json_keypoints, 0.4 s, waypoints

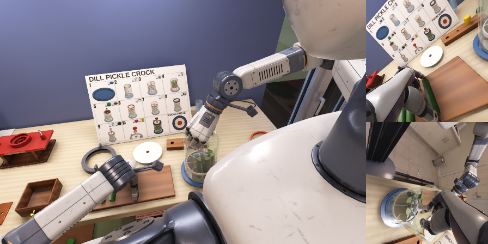R 429 -19 137, 38 9 -92, -61 77 -17, 9, tips 15 30 124, 15 64 126, 6 43 74, -10 40 66, -21 39 59. L 443 216 26, 0 0 -100, -99 14 0, 72, tips 15 12 123, 15 -105 124, 6 -43 74, -10 -40 66, -22 -39 59. Base. Camera 2 203 621, 72 -29 -63, -39 -92 -2
{"right": {"points": [383.5, -29.9, 247.7, 438.0, -29.9, 139.8, 420.5, -7.6, 134.8], "thumb": [15.3, 30.0, 124.4], "index": [15.0, 64.0, 125.5], "middle": [6.3, 43.4, 74.0], "ring": [-10.0, 39.8, 65.9], "little": [-21.1, 39.0, 59.5]}, "left": {"points": [442.8, 215.7, 145.8, 397.6, 222.1, 25.8, 488.3, 209.2, 25.9], "thumb": [14.7, 12.2, 123.0], "index": [15.3, -105.5, 123.7], "middle": [6.2, -43.3, 74.0], "ring": [-9.7, -40.2, 66.1], "little": [-21.8, -39.5, 59.2]}, "base": [0.0, 0.0, 0.000]}

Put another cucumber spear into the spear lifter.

{"right": {"points": [383.1, -29.9, 254.8, 437.7, -29.8, 147.0, 420.3, -7.6, 142.0], "thumb": [15.3, 30.2, 124.4], "index": [15.5, 63.6, 125.4], "middle": [6.2, 43.5, 74.2], "ring": [-10.1, 39.8, 65.8], "little": [-21.2, 39.5, 59.1]}, "left": {"points": [443.6, 216.2, 146.7, 399.1, 221.7, 26.9, 486.6, 209.7, 26.4], "thumb": [15.2, 9.7, 123.5], "index": [14.8, -99.0, 124.7], "middle": [6.3, -43.7, 73.3], "ring": [-9.7, -40.2, 65.9], "little": [-21.6, -39.5, 59.3]}, "base": [-0.1, -0.8, -0.001]}
